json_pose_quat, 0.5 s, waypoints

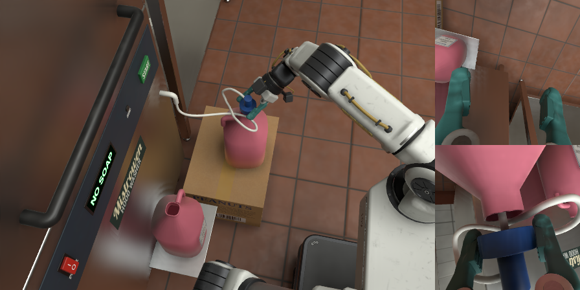R 458 -455 354, 62 45 -64, -59 81 0, 51. L 403 107 541, 0 0 -100, 0 100 0, 72. Camera 359 184 1329, 14 -45 -88, -98 -22 -4
{"right": {"position": [0.458, -0.455, 0.354], "rotation": [0.401, -0.283, 0.862, 0.129], "gripper": 0.051}, "left": {"position": [0.403, 0.107, 0.541], "rotation": [0.001, 0.000, -1.000, -0.001], "gripper": 0.072}}

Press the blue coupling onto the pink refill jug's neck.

{"right": {"position": [0.453, -0.461, 0.344], "rotation": [0.391, -0.372, 0.823, 0.179], "gripper": 0.041}, "left": {"position": [0.403, 0.106, 0.541], "rotation": [0.000, 0.000, -1.000, 0.000]}}
